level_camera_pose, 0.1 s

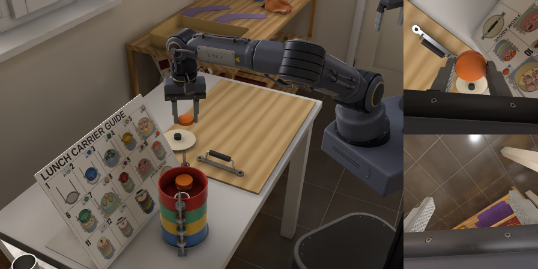R 711 640 1624, 0 100 0, -88 0 -48, 110. L -52 685 1051, 0 100 0, -100 0 -9, 45. Base. Camera 918, -1 58 82, 100 1 0
R678660656500600500412500452110 L487671513500600500400500491045 B500500500

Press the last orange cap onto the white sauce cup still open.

L487669499500600500400500491036
